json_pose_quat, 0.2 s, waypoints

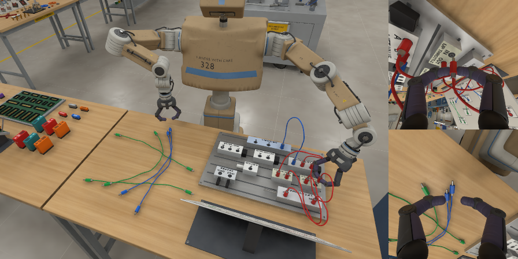R 280 -238 69, 0 1 -100, -36 93 1, 26, tips 0 -22 130, 0 21 131. L 560 436 79, 23 -41 -88, 88 48 1, 7, tips 0 13 129, 0 -11 130. Base. Camera 1178 94 871, -72 -16 -68, -18 98 -4
{"right": {"position": [0.280, -0.238, 0.069], "rotation": [0.001, -0.182, 0.983, 0.003], "gripper": 0.026, "thumb": [0.000, -0.022, 0.130], "index": [0.000, 0.021, 0.131]}, "left": {"position": [0.560, 0.436, 0.079], "rotation": [0.210, 0.495, 0.835, -0.119], "gripper": 0.007, "thumb": [0.000, 0.013, 0.129], "index": [0.000, -0.011, 0.130]}, "base": [0.000, 0.000, 0.000]}

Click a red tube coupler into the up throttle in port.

{"right": {"position": [0.281, -0.238, 0.059], "rotation": [0.001, -0.124, 0.992, 0.003]}, "left": {"position": [0.559, 0.433, 0.075], "rotation": [0.207, 0.493, 0.836, -0.125], "gripper": 0.000, "thumb": [0.000, -0.003, 0.119], "index": [0.000, 0.014, 0.112]}}
